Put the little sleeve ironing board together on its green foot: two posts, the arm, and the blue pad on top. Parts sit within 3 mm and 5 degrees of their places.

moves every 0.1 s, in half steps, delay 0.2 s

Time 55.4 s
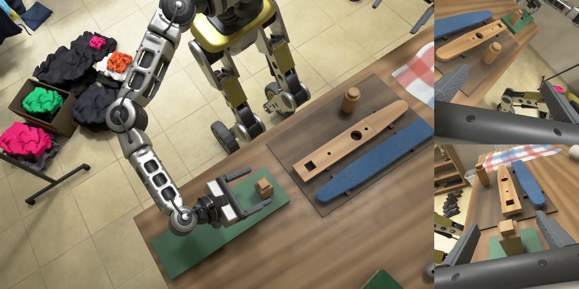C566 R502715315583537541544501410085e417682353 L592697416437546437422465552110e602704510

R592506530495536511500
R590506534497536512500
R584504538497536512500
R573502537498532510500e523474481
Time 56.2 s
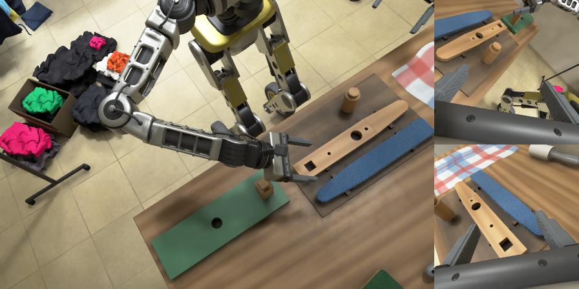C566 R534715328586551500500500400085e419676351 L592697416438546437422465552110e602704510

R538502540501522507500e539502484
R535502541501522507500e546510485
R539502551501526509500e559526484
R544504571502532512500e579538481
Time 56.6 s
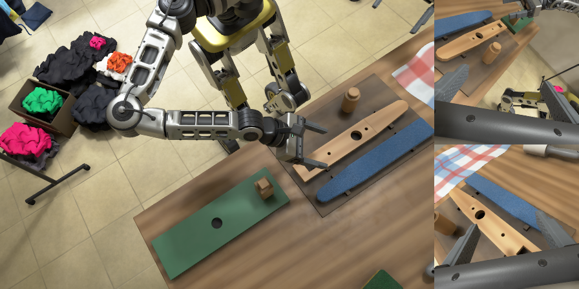C566 R542716337582556488485501401085e426674347 L592697416438546437422465552110e602704510

R545502584504536510500e607538484
R541500589504536510500e624530489
R537502594504536510500
R534502595504534510500
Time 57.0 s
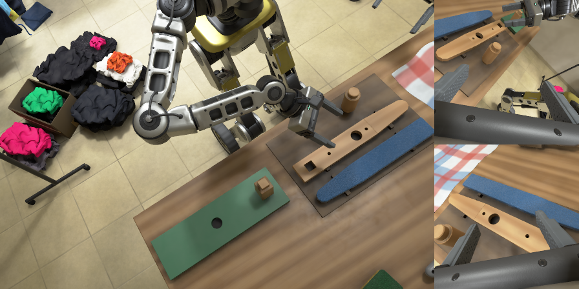C566 R552716353572563470461500408085e449681343 L592697416438546437422465552110e602704510

R532504594507532509500
R530504589507532509500e638510543
R524504573505526509500e615488542
R517504553502518505500e582474532
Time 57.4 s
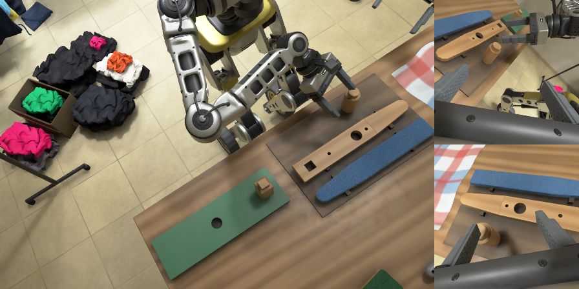C566 R560717373558569457440501420085e479686348 L592697416438546437422465552110e602704510

R510506528503510503500e543476516
Re517490507
R499500502
R497500501500500500500
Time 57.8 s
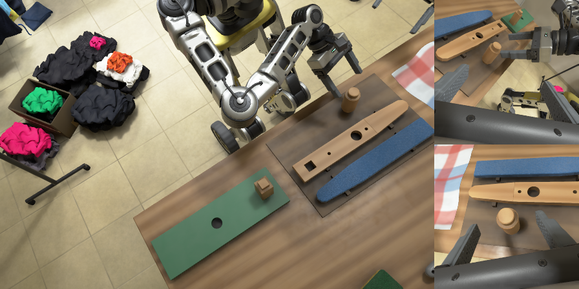C566 R563718382551572452431500427085e490682352 L592697416438546437422465552110e602704510

hold
hold
R503510497e499492497
R507524494500500500497e501488498
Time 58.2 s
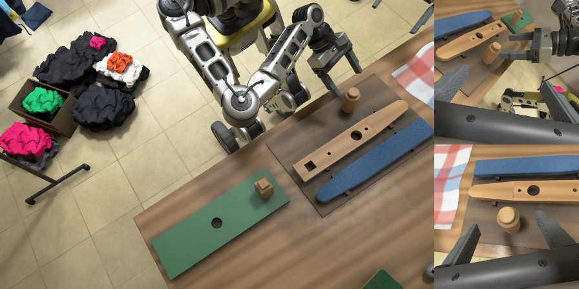C566 R563718383550572452431500428085e491682352 L592697416438546437422465552110e602704510

R511542489e499494497
R514556487500500500489
R516562483
R519562482500500500487
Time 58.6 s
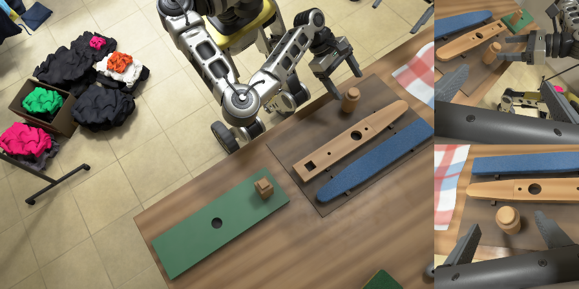C566 R564723382550572452431500428082e491681352 L592697416438546437422465552110e602704510

R518552484
R514538487
R508520490
R504508495
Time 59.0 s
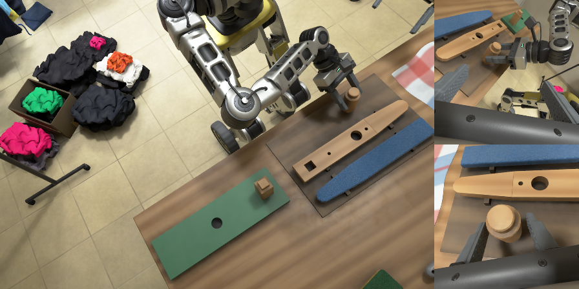C566 R568736378550572452431500428058e490687354 L592697416438546437422465552110e602704510

hold
R500500500500500500460
R499500502500500500460
R499500502500500500460
